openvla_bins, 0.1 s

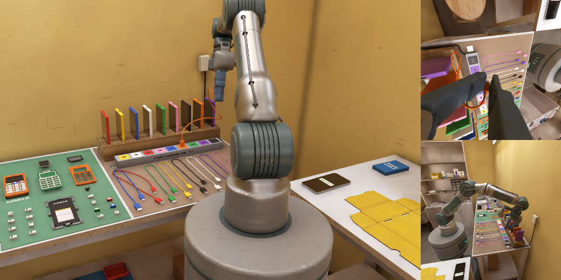R 30 -150 1443, -6 100 0, 9 1 -100, 11. Base. Camera 622, 3 -92 -39

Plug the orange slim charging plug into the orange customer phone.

123 120 133 134 116 134 22 128 128 128
